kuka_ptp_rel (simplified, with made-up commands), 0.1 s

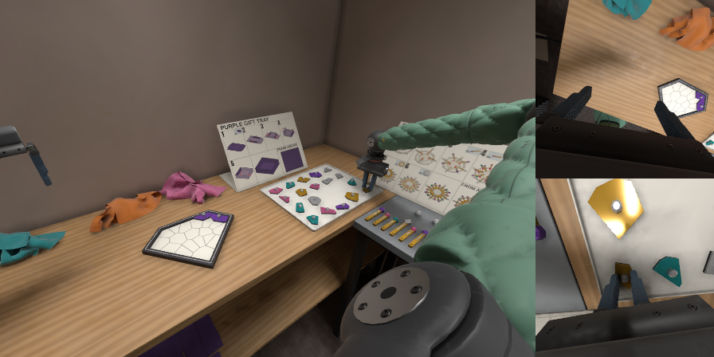R joints 39 110 -69 84 -70 64 -112, 380 -1009 24, 0 0 -100, 100 -9 0, 20. L joints 105 25 -89 92 -77 96 -112, 788 -10 294, 0 0 -100, 0 -100 0, 110. Torso joints 546. Base. Camera 121 -74 551, 59 -64 -49, -74 -68 0

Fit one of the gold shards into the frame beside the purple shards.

R: PTP_REL {A1 0.01, A2 0.00, A3 -0.12, A4 -0.06, A5 0.06, A6 -0.07, A7 -0.11}
R: GRIP(0.5)
